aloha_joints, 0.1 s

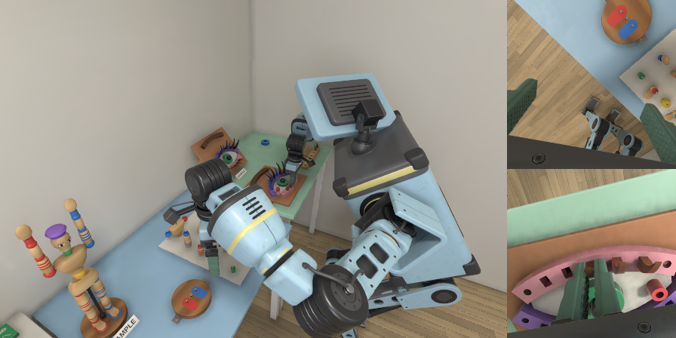R joints -27 127 59 136 94 -72 -90, 385 -222 786, 1 0 -100, 21 98 1, 8. L joints 150 64 -86 91 -79 114 -130, 501 427 997, 1 0 -100, 34 -94 0, 110. Torso joints 262. Base. Camera 299 818 1492, 22 -82 -53, -97 -26 -1
[2.613, 1.120, -1.501, 1.590, -1.375, 1.998, -2.277, 1.00, -0.472, 2.214, 1.025, 2.375, 1.644, -1.259, -1.569, 0.07, 0.262, 0.000, 0.000, 0.000]

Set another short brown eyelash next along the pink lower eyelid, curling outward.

[2.614, 1.120, -1.501, 1.590, -1.375, 1.999, -2.277, 1.00, -0.472, 2.215, 1.025, 2.375, 1.643, -1.259, -1.568, 0.21, 0.262, 0.000, 0.000, 0.000]
